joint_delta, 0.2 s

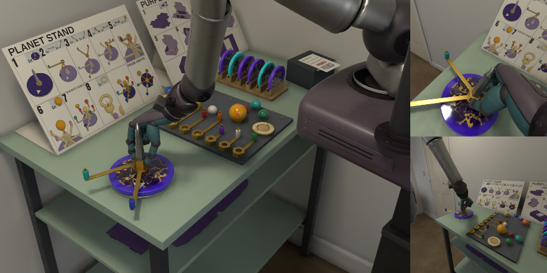R joints -50 66 -26 107 -29 -38 70, 485 289 62, -9 32 -94, 96 27 0, 14, tips 15 26 124, 15 65 126, 7 45 62, -10 44 55, -22 42 51. Torso joints 863. Base. Camera -308 833 764, 60 -57 -56, -69 -72 0

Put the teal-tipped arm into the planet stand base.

R499502501499501502500486t503527491i505474490m500500500r500500500l501500500 B500500500
